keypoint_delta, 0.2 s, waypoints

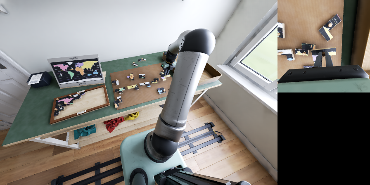R 237 555 613, 0 100 0, 95 0 30, 10. Base. Camera 631, 0 80 59, 100 0 0

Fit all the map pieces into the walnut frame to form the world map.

R451493488510500503490500497 B500500500
